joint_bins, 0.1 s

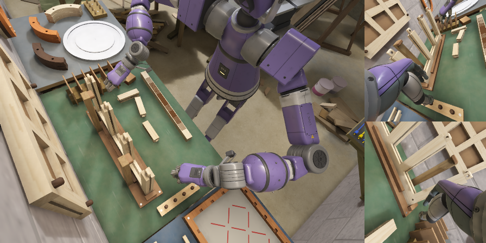R joints 21 80 -44 128 -7 -49 62, 401 -335 129, 30 -33 -89, 93 30 21, 9, tips 16 30 124, 16 63 125, 6 44 75, -10 40 66. L joints 53 57 -40 106 81 -64 -27, 454 204 183, 0 0 -100, -50 86 0, 46, tips 15 -16 125, 23 -77 126, 7 -77 125, -10 -40 66. Torso joints 497. Base. Camera 689 253 927, -45 -26 -85, -70 70 15

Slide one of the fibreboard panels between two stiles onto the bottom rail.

124 141 129 130 134 132 147 25 128 128 128 128 128 128 128 128 128 128 128 128 128 128 128 128 128 128 128 123 128 128 128 128 128 128 128 128 128 128 128 128 128 128 128 128
